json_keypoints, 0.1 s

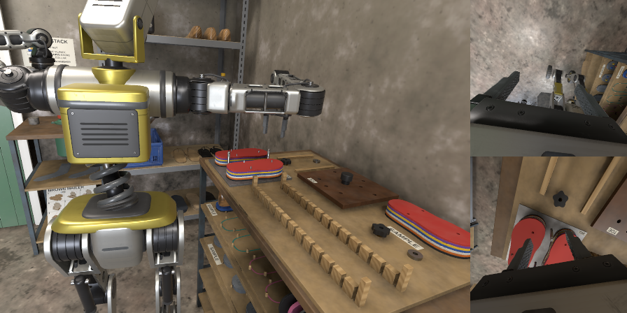R 268 -537 155, 0 0 -100, -70 -71 0, 65. L 332 268 234, 0 0 -100, 0 -100 0, 110. Base. Camera -740 -136 439, 91 -23 -35, -22 -97 7
{"right": {"points": [267.2, -537.6, 275.1, 297.7, -507.0, 155.3, 237.9, -567.8, 154.9]}, "left": {"points": [332.6, 268.0, 354.4, 332.5, 202.9, 234.4, 332.4, 332.9, 234.3]}, "base": [0.0, 0.0, 0.000]}

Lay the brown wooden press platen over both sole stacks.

{"right": {"points": [267.2, -537.2, 275.4, 297.6, -506.7, 155.6, 237.8, -567.5, 155.2]}, "left": {"points": [332.2, 268.5, 354.4, 332.3, 203.2, 234.5, 332.2, 333.2, 234.2]}, "base": [-11.2, 0.7, -0.112]}
